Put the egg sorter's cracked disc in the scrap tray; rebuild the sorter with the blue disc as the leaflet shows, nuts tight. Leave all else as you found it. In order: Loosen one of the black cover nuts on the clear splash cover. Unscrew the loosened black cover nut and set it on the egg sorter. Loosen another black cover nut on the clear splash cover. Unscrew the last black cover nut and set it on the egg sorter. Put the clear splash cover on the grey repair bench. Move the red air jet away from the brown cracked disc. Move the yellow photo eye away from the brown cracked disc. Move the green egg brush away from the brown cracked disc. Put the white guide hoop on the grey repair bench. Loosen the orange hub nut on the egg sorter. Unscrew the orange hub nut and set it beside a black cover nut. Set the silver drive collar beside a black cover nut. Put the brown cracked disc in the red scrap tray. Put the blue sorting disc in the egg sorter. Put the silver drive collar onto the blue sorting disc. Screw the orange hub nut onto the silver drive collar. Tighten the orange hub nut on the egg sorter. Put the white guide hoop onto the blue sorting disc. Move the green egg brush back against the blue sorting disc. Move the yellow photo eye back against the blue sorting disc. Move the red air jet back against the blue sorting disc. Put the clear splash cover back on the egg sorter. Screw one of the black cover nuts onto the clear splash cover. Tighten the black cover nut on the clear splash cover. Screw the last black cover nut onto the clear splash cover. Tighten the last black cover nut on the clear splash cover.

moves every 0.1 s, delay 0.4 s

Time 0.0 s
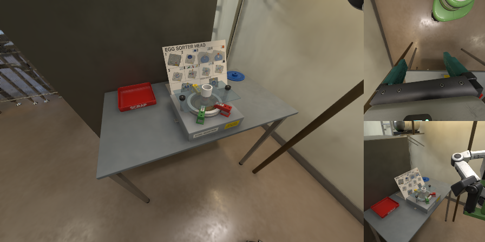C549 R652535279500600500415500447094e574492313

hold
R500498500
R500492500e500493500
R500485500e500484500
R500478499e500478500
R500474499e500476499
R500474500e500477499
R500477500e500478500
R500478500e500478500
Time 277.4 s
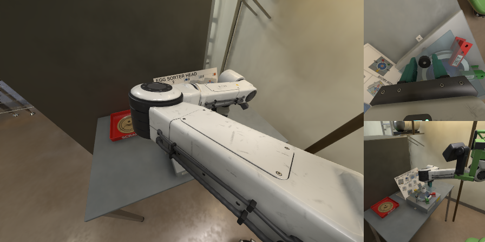C549 R545621353500600500494500400039e487542293

R500500500500441500500
R500500500500441500500
R500500500500441500500
R500500500500442500500
R500500500500442500500e503518496
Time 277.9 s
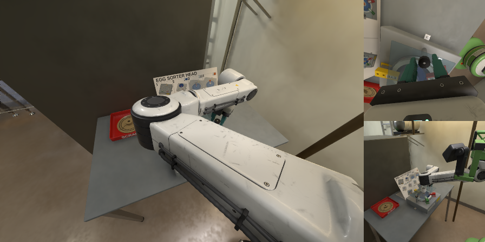C548 R547619355500600500584500446039e488548293

R500500499500441500500
R500500499499441500500
R500499500499441500500
R501500500500441500500
R501500500500446501460
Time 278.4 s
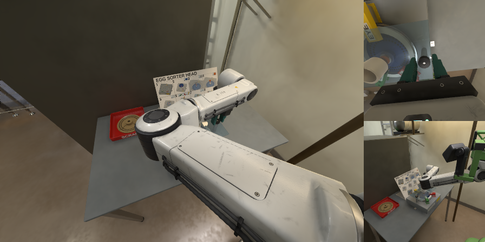C548 R547619355500600500588500547039e489555291

R500500500500466500500e505513497
R500500500500487500500
hold
hold
R500499500500500500500
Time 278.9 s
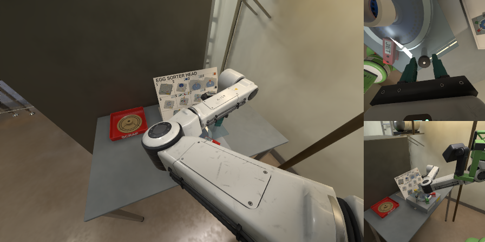C548 R547619355500600500507500600039e491564289

hold
hold
hold
hold
R501499500500525500500
R501499500500550500500
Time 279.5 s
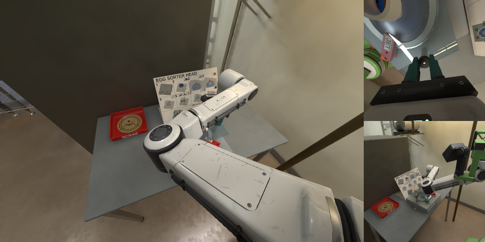C548 R547619355500600500501500600027e492566288

R500499500500561500500
R500499500500561500500
R500499500500561500500
R500499500500562500500
R500499500500562500500
R500499500500561500500e498487503
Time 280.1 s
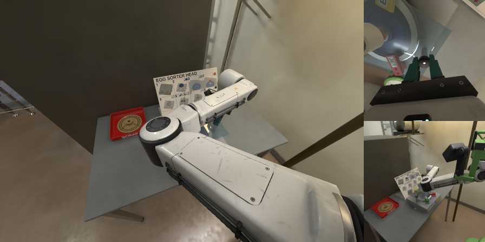C548 R547619355500600500564500577026e490560290

R500499500500561500500
R500499500500562500500
R500499500500562500500
R500499500500561499500
R500499500500561499500
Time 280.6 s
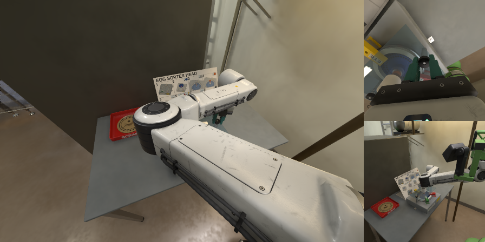C548 R547619355500600500597500476026e489551292

R500499500500562500500
R500499500500562500500
R500499500500562499500e500490502
R500499500500562500500
R500499500500561500500
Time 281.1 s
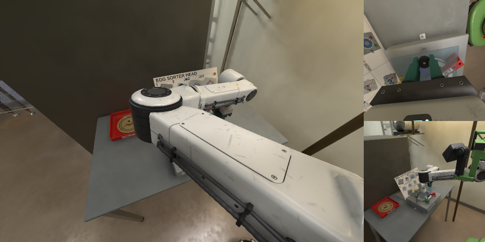C548 R547619355500600500521500402026e488543294

R500499500500561500500
R500499500500562500500
R500499500500562500500
R500499500500561500500
R500499500500561500500e501495501
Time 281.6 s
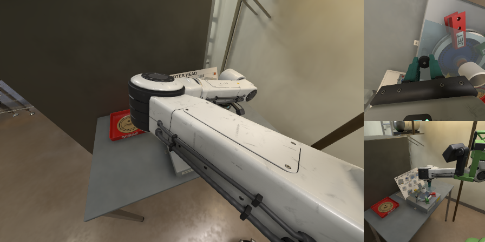C548 R547619355500600500421500439026e489537296

R500499500500558500513
R500499500500537500500
R500499500500514500500
hold
R500500500
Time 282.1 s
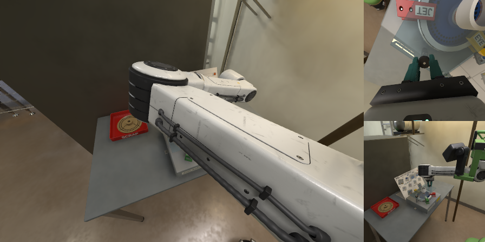C548 R547620355500600500410500544026e489532297

hold
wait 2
R500500500500477500500
R500500500500453500500
R500499500500443500500
R501499500500442500500
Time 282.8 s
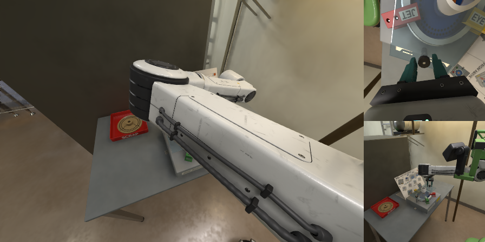C549 R545621353500600500422500562039e488533295

R501500500500442500500
R500500499500442500500
R500500499500442499500
R500499500500442500500
R500500500500442500500e499514497
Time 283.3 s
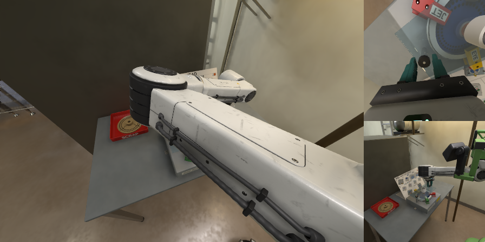C549 R545621354500600500400500492039e488535295

R501500500500442500500
R500500500500442500500
R500499500500442500500
R500499500500442500500
R500500500500442500500
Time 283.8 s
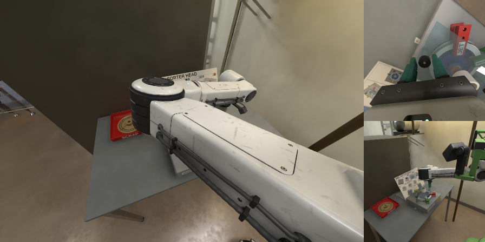C549 R545621353500600500458500409039e487540293

R500500500500442500500
R500500500500442500500e500516496
R500500499500442500500
R500500499500442500500
R500499500500442500500
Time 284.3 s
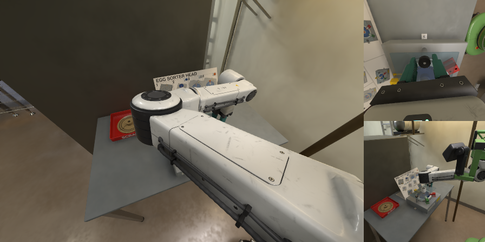C549 R545621353500600500558500419039e487546292

R501500500500442500500
R500500500500442500500e504518496
R500500500500443500500
R500499500500442500500
R500500500499442500500
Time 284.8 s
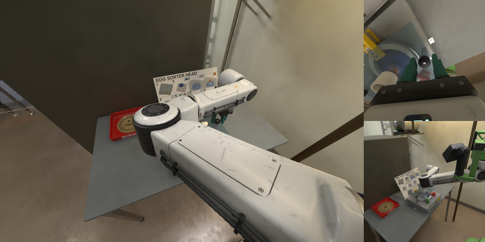C548 R547619355500600500600500510039e488553292

R500500500499442500500
R501500500500446500460
R501500499500466501500
R500499500500487501500
R500500500500498500500
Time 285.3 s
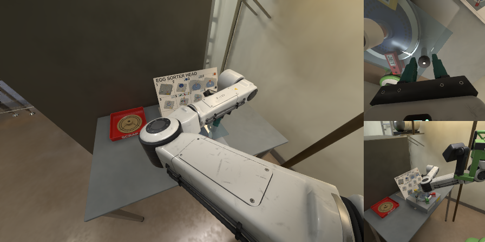C548 R547620355500600500540500592039e490562289

hold
hold
hold
hold
hold
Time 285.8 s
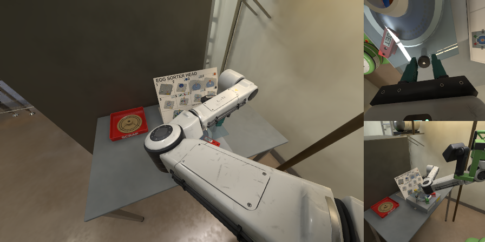C548 R547620355500600500490500599032e492566289

hold
R501500500500523500500
R501500500500546500500
R501500500500556500500e495485504
R501500500500556500500
R500500500500557500500
R500500500500557500500
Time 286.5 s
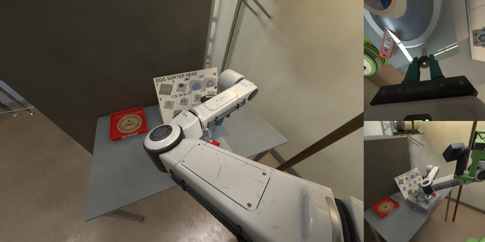C548 R547620355500600500502500600027e492565289

R500500500500556500500
R501500500500556500500
R501500500500557500500
R500500500500557500500
R500500500500557500500
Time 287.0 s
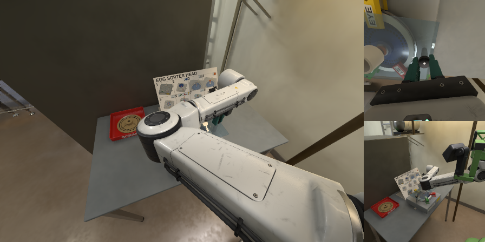C548 R547619355500600500586500550027e489556291

R500500500500557500500e499490502
R500500500500557499500
R500500500500556499500
R500500500500556500500
R500500500500557500500
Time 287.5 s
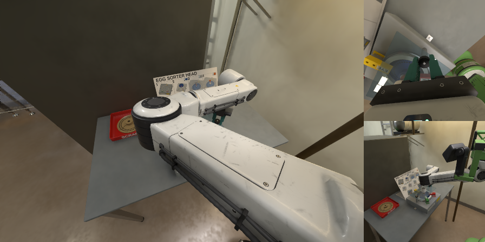C548 R547619355500600500588500452027e488547293

R500500500500557500500
R500500500500557500500
R500500500500556500500
R500500500500556500500
R500500500500557500500e501492502
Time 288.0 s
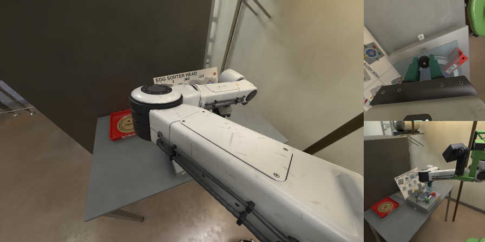C548 R547619355500600500503500400027e488541295

R500500501500557500500
R500500501500557500500
R500500501500554500500
R500500501500536500500
hold
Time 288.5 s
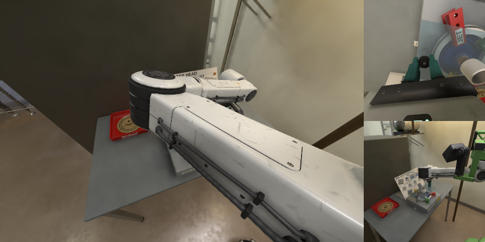C548 R547620355500600500416500445027e489536296

hold
hold
R500500500500503500513
hold
hold
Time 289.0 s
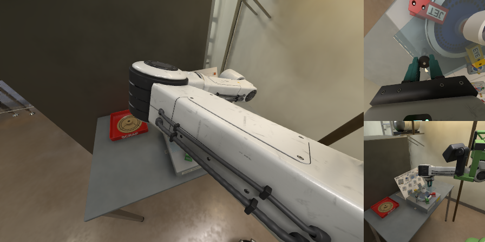C548 R547620355500600500401500511027e490532297

hold
hold
hold
hold
hold
R501497500500490500500
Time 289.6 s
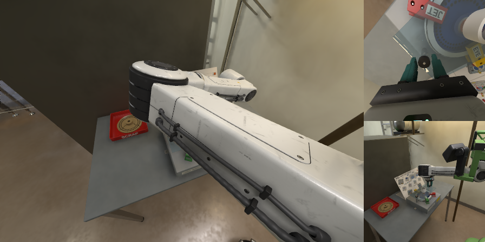C548 R547620355500600500401500513040e490532297

R501493500500479500500
R500490500500468500500
R499489500500460500500e497502497
R500489500500459500500e497503496
R502489500500463500540
R509485499500477500500
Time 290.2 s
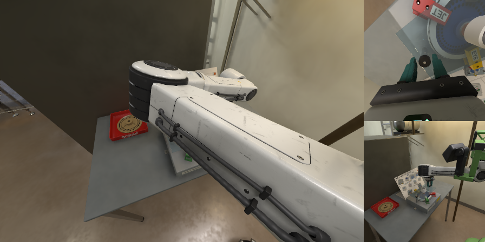C548 R547618355500600500400500500040e489532297

R519483497
R532476495500499500500
R543474494
R549474493
R550476494
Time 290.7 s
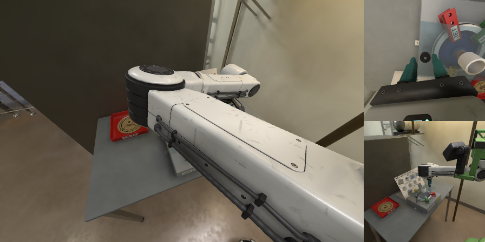C549 R546615353500600500420500440040e487534294

R548479494
R544483494
R532489495
R519496497
R508499499
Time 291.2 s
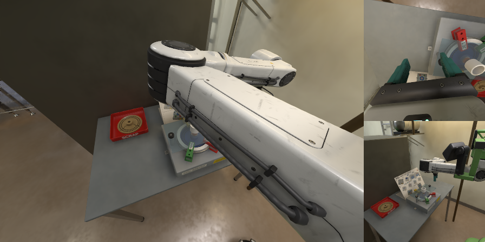C549 R568602350500600500421500439080e497527304

hold
R500500500
hold
hold
hold
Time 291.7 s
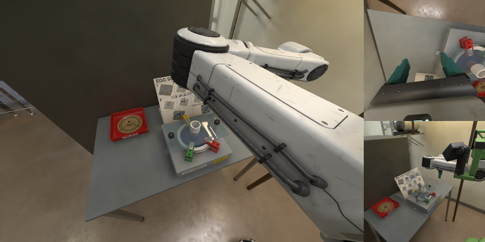C549 R583597348500600500421500439080e507525310

hold
hold
hold
hold
hold
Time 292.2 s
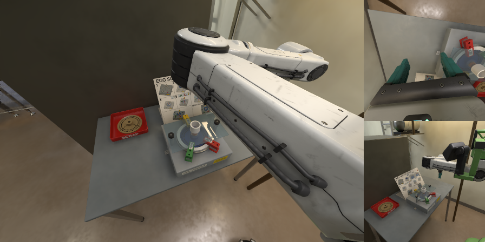C549 R583597349500600500421500439080e507525310

hold
hold
hold
hold
hold
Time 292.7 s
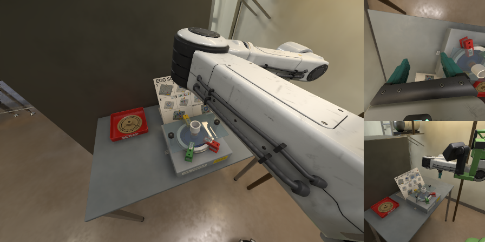C549 R583597349500600500421500439080e507525310

done
